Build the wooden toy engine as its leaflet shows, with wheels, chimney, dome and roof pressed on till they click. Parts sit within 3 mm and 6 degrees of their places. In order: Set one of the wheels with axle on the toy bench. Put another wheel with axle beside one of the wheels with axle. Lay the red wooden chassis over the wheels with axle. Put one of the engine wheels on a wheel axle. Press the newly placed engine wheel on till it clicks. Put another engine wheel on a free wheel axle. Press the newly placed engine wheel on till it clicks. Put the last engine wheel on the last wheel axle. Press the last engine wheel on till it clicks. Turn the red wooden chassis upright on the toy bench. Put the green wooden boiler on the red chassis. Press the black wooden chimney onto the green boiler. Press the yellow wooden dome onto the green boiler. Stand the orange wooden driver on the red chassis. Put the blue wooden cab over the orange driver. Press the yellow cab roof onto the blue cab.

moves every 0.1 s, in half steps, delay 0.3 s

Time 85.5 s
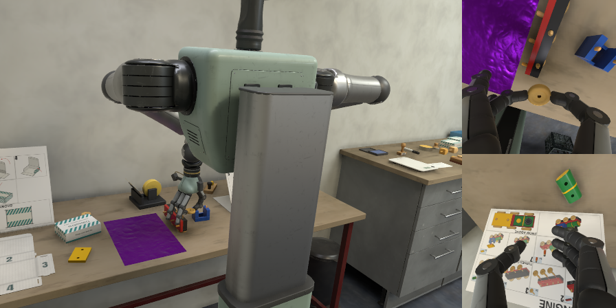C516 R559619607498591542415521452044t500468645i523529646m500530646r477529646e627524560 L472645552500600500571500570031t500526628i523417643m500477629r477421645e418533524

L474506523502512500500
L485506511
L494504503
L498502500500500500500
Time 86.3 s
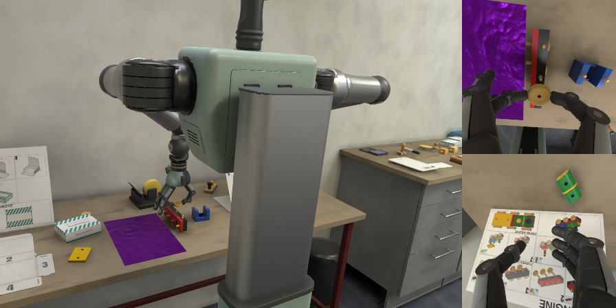C516 R560619607498591542415521452044t500468645i523529646m500530646r477529646e627524560 L461646564500600500586500551031t500526628i523422645m500477629r477422645e416529524

L498498498
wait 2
L498500500
L498502502
L495508506
L495512510
L495514510
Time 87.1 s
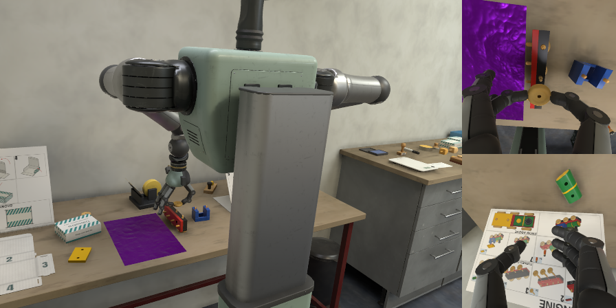C516 R560619607498591542415521452044t500468645i523529646m500530646r477529646e627524560 L460646565500600500586500551031t500526628i523422645m500477629r477422645e417529524

L495514508
L496510504
hold
L498500496
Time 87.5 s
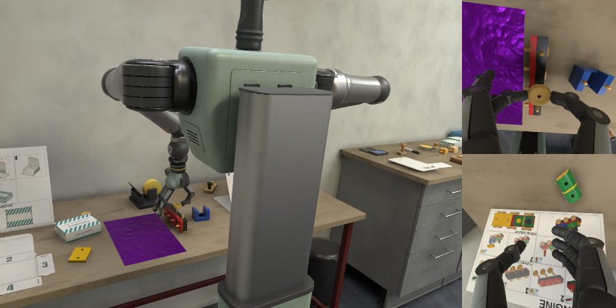C516 R560619607498591542415521452044t500468645i523529646m500530646r477529646e627524560 L459649567500600500586500551031t500526628i523422645m500477629r477422645e418531524

hold
hold
hold
hold
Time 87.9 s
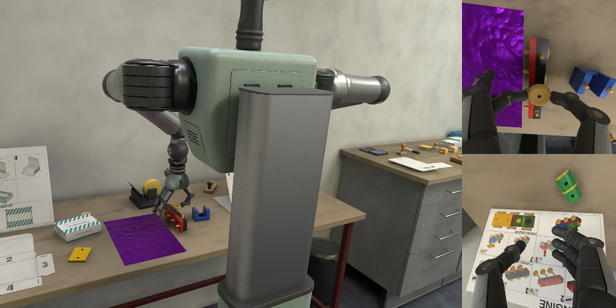C516 R559619607498591542415521452044t500468645i523529646m500530646r477529646e627524560 L459650568500600500586500551031t500526628i523422645m500477629r477422645e419532524

L500500498
L500504498500500502500
L500506496
L500504496
L500502498
L498502498
L498504498
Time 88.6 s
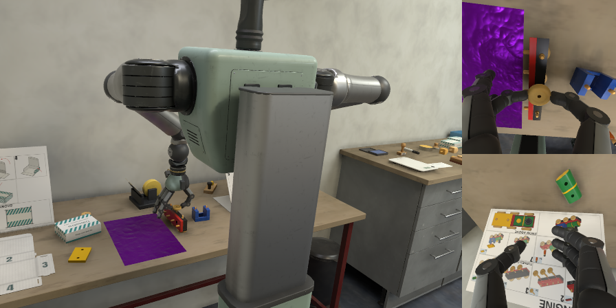C516 R560619607498591542415521452044t500468645i523529646m500530646r477529646e627524560 L459651567499600500586501551031t500526628i523422645m500477629r477422645e419532525

L500506498
L500506498
L500506496
L500504496
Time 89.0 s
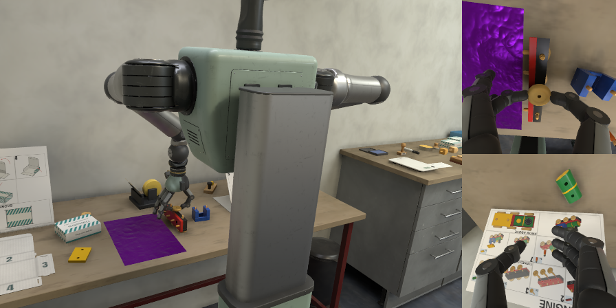C516 R560619607498591542415521452044t500468645i523529646m500530646r477529646e627524560 L459652568499600500586501551031t500526628i523422645m500477629r477422645e420533525

L498504498
L498498498
hold
hold
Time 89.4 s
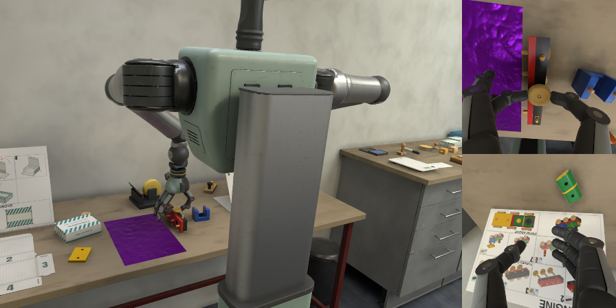C516 R560619607498591542415521452044t500468645i523529646m500530646r477529646e627524560 L459654568499600500586501551031t500526628i523422645m500477629r477422645e420534525

hold
hold
hold
Lt500495498m500507498
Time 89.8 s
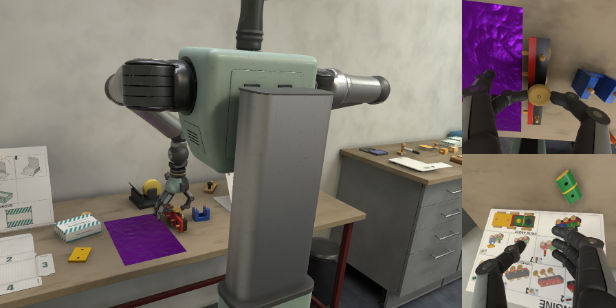C516 R560619607498591542415521452044t500468645i523529646m500530646r477529646e627524560 L459654568499600500586501551031t500526628i523422645m500477629r477422645e420534525

Lt500499500m500502500
Lt500501500m500500499
Lm500500499
Lt500501500m500500499
Lt500501500m500499500
Lt500504500m500497500
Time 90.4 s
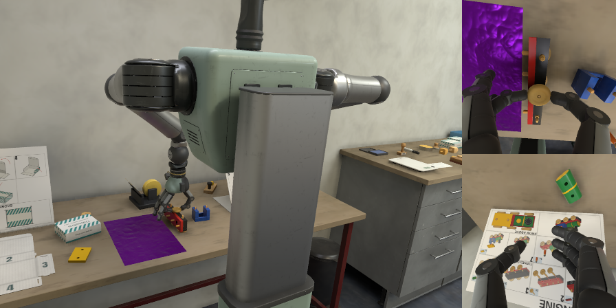C516 R560619607498591542415521452044t500468645i523529646m500530646r477529646e627524560 L459653568499600500586501551033t500527628i523422645m500475630r477422645e420534525

Lt500505500m500496500
Lt500504500i500498499m500497500r500498499
Lt500502500i500487493r500487493
Li500484491m500499501r500486492
Lt500500501i500485491r500484490
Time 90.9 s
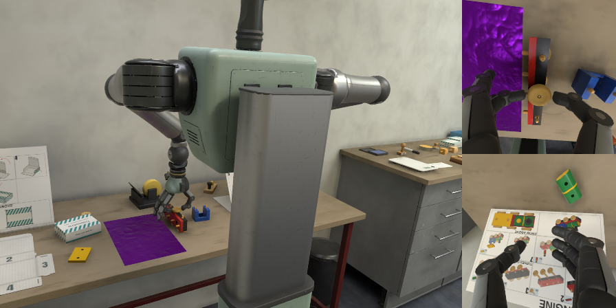C516 R559619607498591542415521452044t500468645i523529646m500530646r477529646e627524560 L459654568499600500586501551041t500530628i523422645m500472630r477422645e420534525

Li500488491r500488491
Li500492493r500491493
Lr500494495
L500496496
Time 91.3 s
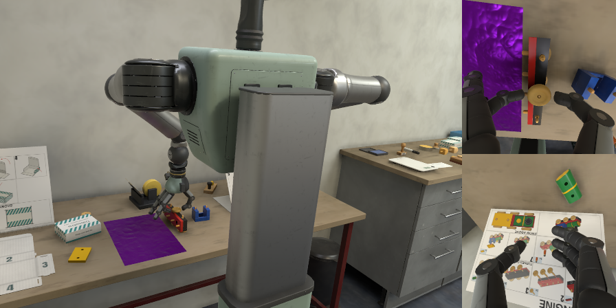C516 R560619607498591542415521452044t500468645i523529646m500530646r477529646e627524560 L459654568499600500586501551043t500532629i523405636m500471630r477405636e420534525

L500490496
L498484498
L498482498
L498482498t500496500i500494495m500502500
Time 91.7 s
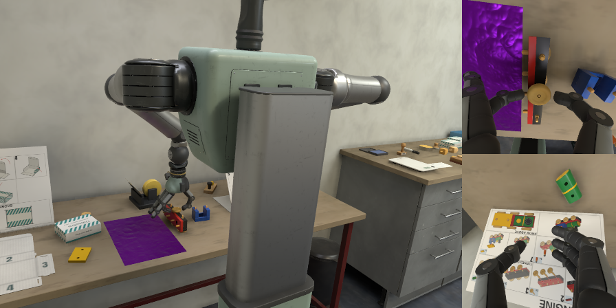C516 R560619607498591542415521452044t500468645i523529646m500530646r477529646e627524560 L459653567499600500586501551043t500531629i523403634m500470630r477398629e420534525

L498490496t500493500m500506500
Lt500490500m500509500
Lt500489500m500511500
Lt500491500m500510500
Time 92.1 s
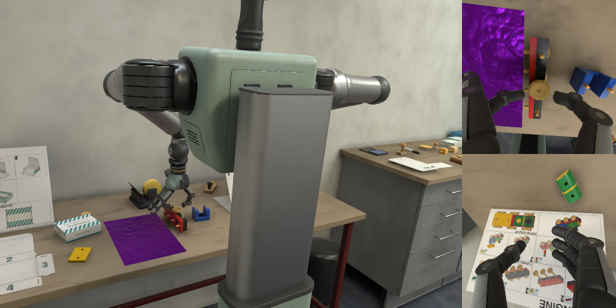C516 R560619607498591542415521452044t500468645i523529646m500530646r477529646e627524560 L459650568499600500586501551041t500530629i523401633m500471630r477398629e419532525

Lt500493499m500505500
Lt500504499
Lt500499497i500501501m500510495r500502501
Lt500502500i500500499m500502500r500500499
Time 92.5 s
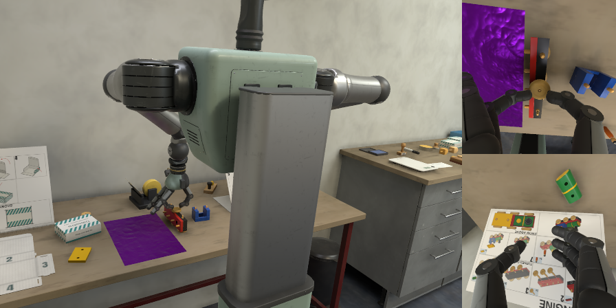C516 R560619607498591542415521452044t500468645i523529646m500530646r477529646e627524560 L459650567499600500586501551018t500519630i523398630m500483631r477398629e419532525

Lt500497500r500499499
L500500496t500495499i500500499m500504499r500500501
L500502496t500490496i500501501m500513493r500503503
L498504498t500500501i500496496m500498501r500501500
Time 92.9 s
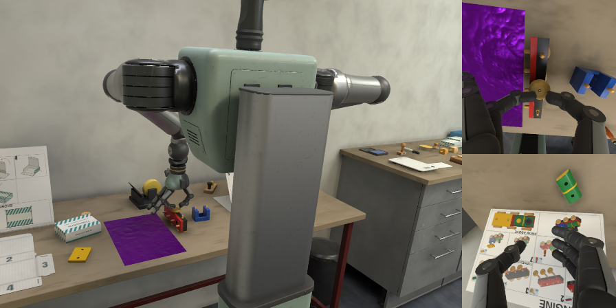C516 R560619607498591542415521452044t500468645i523529646m500530646r477529646e627524560 L459650567499600500586501551013t500519628i523399631m500488629r477399630e419532525

L498504498t500501501i500496496r500498498
L500504498r500497498
L500504498t500501501i500496496
L498506496i500496496m500497501r500497497
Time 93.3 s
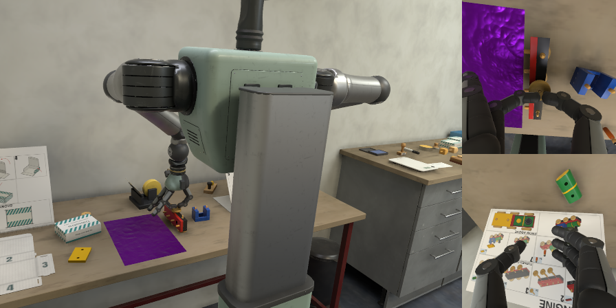C516 R560619607498591542415521452044t500468645i523529646m500530646r477529646e627524560 L459651567499600500586501551005t500514628i523401633m500492628r477402633e419532525

L498508496
L498510496t500502502m500497502
L498510496
L498512496t500503503i500496496m500497503
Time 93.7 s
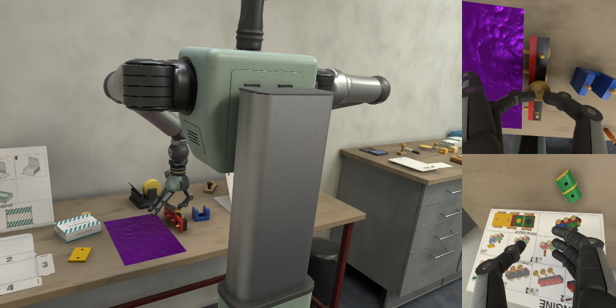C516 R560619607498591542415521452044t500468645i523529646m500530646r477529646e627524560 L459651567499600500586500551010t500515627i523402633m500487629r477399630e419533525

L498516496
L498498498t500503504m500496504
Lt500504504
Lt500503503i500496496m500497503
L498502496
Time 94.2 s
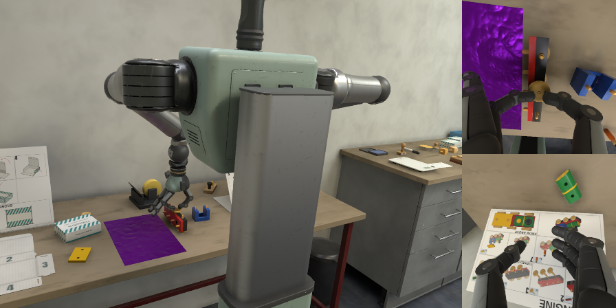C516 R560619607498591542415521452044t500468645i523529646m500530646r477529646e627524560 L459652567499600500586500551010t500515627i523403634m500487629r477397629e420533525

Lm500498502
hold
R500496498 L498502496t500502501i500496497
R508490503 L496496496m500498501
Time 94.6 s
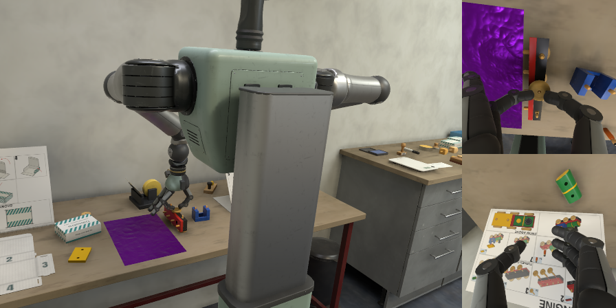C516 R560619607498591542415521452044t500468645i523529646m500530646r477529646e627524560 L459651567499600500586501551013t500516629i523403634m500485631r477397629e419533525

R517482508 L492486495500498500500t500504501m500496501
R535468514502500500500 L481474490500492500500t500506500i500496496m500493500
R552454519504500498500 L466466483500484500500t500508499m500493499
R570442523506500499500 L450468475500468500500t500509499i500496497m500491499
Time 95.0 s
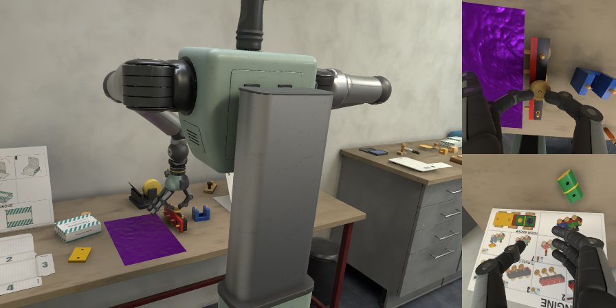C516 R561618608498591542415521452044t500468645i523529646m500530646r477529646e628524559 L459651567499600500586501551015t500517630i523401632m500484632r477397629e419532525

R582434526506500499500 L440476472500452500500t500510499i500498498m500490499
R588436525504500498500 L438486472500440498500t500509500i500497497m500492499
R592440523e527520434 L438492474500432498500
R595444517e520512442 L440498474500430500500
